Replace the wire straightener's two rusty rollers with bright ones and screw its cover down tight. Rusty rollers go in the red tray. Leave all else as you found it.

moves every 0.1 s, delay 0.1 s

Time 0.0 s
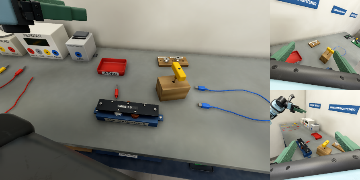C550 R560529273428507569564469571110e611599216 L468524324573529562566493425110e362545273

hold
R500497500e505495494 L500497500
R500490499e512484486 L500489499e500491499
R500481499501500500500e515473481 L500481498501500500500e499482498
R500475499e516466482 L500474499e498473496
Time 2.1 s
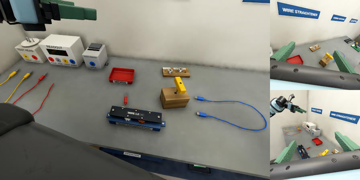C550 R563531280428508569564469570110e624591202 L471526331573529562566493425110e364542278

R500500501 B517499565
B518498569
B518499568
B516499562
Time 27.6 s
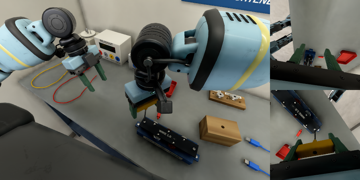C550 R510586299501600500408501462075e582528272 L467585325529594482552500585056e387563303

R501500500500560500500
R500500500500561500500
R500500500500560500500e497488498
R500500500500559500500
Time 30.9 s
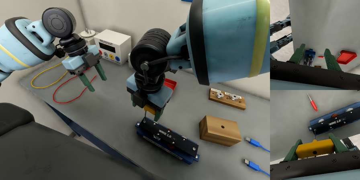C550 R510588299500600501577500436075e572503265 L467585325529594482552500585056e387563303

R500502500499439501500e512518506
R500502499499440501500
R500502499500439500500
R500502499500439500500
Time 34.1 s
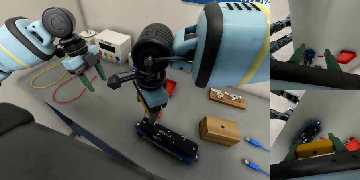C550 R510586299500600500475500597075e581519270 L467586325529594482552500585056e387563303

R499500500500560500500
R500501499500560500500e493485496
R500499500500560500500
R500499500500560500500
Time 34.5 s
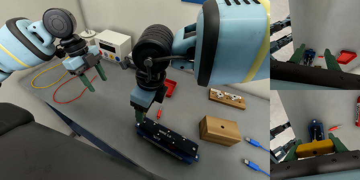C550 R510587299499600500560501580075e579513268 L467586325529594482552500585056e387563303

R500499500500560500500
R500500500500560499500e489482494
R500500500500560499500
R500500500500559500500
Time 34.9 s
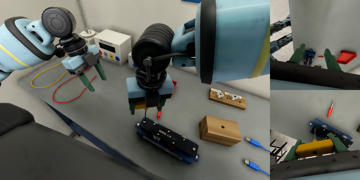C550 R510586298499600500600501503075e575506266 L467585325529594482552500585056e387563303

R500500500500560500500
R501500500500560499500e483480491
R500500501500560499500
R500500501501556500500
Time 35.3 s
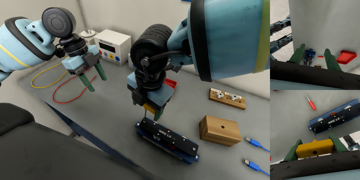C550 R510586298500600500565500424075e569498262 L467585325529594482552500585056e387563303

R500502500500535500500
R501503500500512500500
R501504500500502500500
R500505500
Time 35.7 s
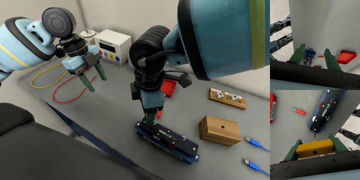C550 R510587299500600501516501401075e565494260 L467585325529594482552500585056e387563303

R500505500
hold
hold
R500501500
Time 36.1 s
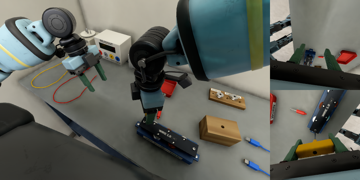C550 R510587299500600501516501401075e564494260 L467585325529594482552500585056e387563303

R500497499500501500500
R500497499500507500500
R500499500500513500500
R500502500500510500500
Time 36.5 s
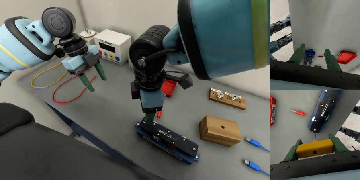C550 R510587298500600501511501401075e564493259 L467585325529594482552500585056e387563303

R500503500
R500504500
R500504500
R500503500
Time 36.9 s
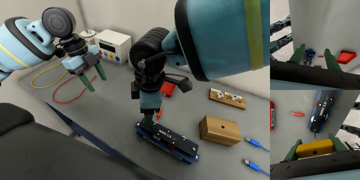C550 R510588299500600501502501400075e563493260 L467585325529594482552500585056e387563303

hold
hold
R500502500500475500500
R500502499500450500500
R500502499499441500500
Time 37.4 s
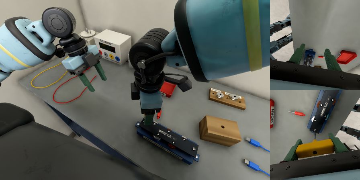C550 R510588299500600501516501401075e564494261 L467585325529594482552500585056e387563303

R500502499499440501500
R500502499499439501500
R500502499499439500500e512518508
R500502499499439500500
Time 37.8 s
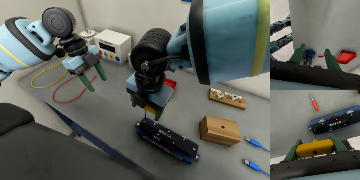C550 R510588299500600501581501441075e572502264 L467585325529594482552500585056e387563303

R500502499499439501500
R500502499499439501500
R500502499499439501500e510519506
R500502500499439500500
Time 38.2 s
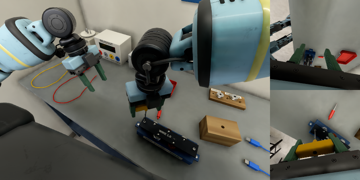C550 R510588299500600501597500526075e577510267 L467585325529594482552500585056e387563303

R500502500499439500500e506514504
R500502500499440501500
R500502500499439501500
R499502500499439501500
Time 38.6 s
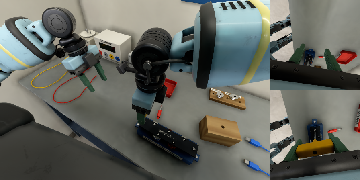C550 R511588299500600500529500596075e579516269 L467586325529594482552500585056e387563303

R499502500499439501500e503512503
R499502500499440501500
R499502500500439501500
R499502500500439501500
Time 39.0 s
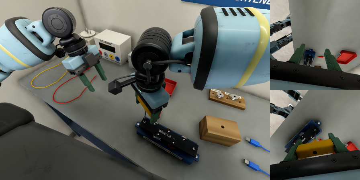C550 R511588299501600500443501582075e580521270 L467585325529594482552500585056e387563303

R499502500499440501500
R499502500499440501500e500508502
R499502500499439501500
R499502500500439501500
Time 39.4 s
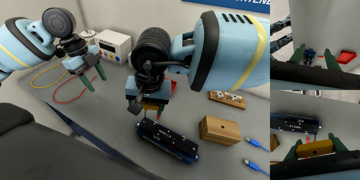C550 R511588299501600500400501507075e581525271 L467586325529594482552500585056e387563303

R499501500500444501500
R499498500500464500500
R498495500
hold
